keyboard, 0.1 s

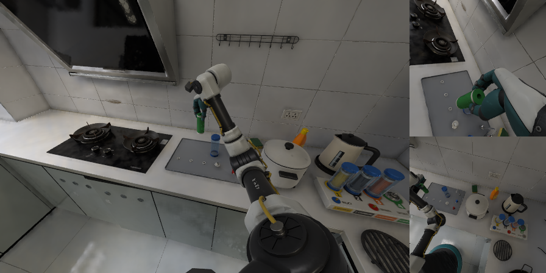R -12 313 603, 0 100 0, -47 0 88, 27, tips 15 25 124, 24 66 126, 6 67 125, -10 43 56, -22 42 51. Base. Head -45 34. Camera 1465, 1 58 81, 100 -3 0

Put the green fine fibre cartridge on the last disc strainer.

> x14 B 1 -9 -2.2
